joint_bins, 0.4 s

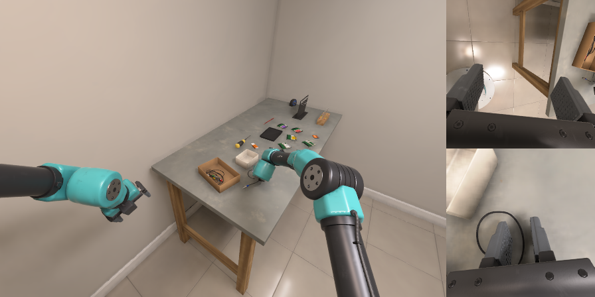R joints -12 67 62 102 -23 70, 856 -12 32, 73 1 -68, 2 -100 1, 28. L joints 29 -7 136 147 -16 56, 370 391 240, 45 13 -88, 79 -52 33, 94. Camera 56 20 719, 80 19 -56, 23 -97 0

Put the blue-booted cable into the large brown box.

129 131 126 124 129 132 76 128 128 128 128 128 128 255
